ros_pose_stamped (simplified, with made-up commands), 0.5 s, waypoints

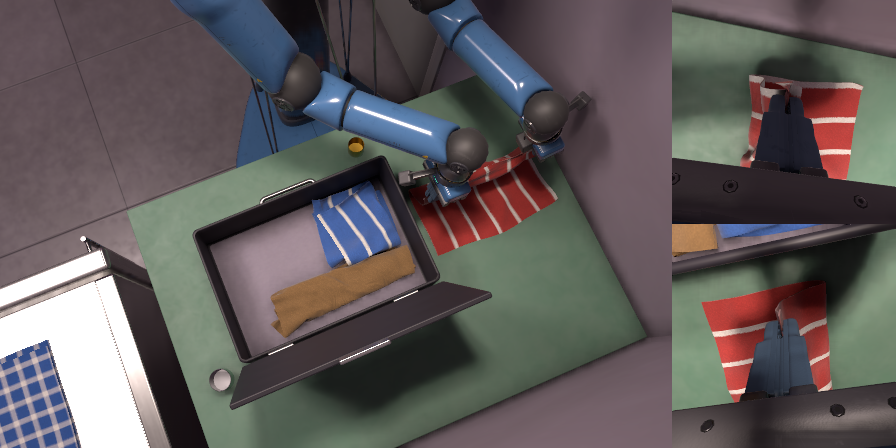R 426 107 104, 3 -11 -99, -100 -2 -3, 3. L 412 349 103, 2 25 -97, 100 2 3, 2. Base. Camera 674 -210 1339, -21 8 -97, 37 93 0
right_pose: {position: {x: 0.4259, y: 0.1073, z: 0.1038}, orientation: {x: 0.713, y: -0.699, z: 0.049, w: 0.029}}
right_gripper: {position: 0.0026}
left_pose: {position: {x: 0.4122, y: 0.3493, z: 0.1030}, orientation: {x: -0.694, y: -0.708, z: -0.100, w: 0.081}}
left_gripper: {position: 0.0024}
base: {forward: 0.0000, left: 0.0000, turn_left: 0.000}

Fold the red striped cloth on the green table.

right_pose: {position: {x: 0.4413, y: 0.1039, z: 0.0931}, orientation: {x: 0.713, y: -0.699, z: 0.048, w: 0.039}}
right_gripper: {position: 0.0000}
left_pose: {position: {x: 0.4278, y: 0.3518, z: 0.0934}, orientation: {x: -0.694, y: -0.707, z: -0.100, w: 0.090}}
left_gripper: {position: 0.0005}
base: {forward: -0.0001, left: 0.0000, turn_left: 0.000}
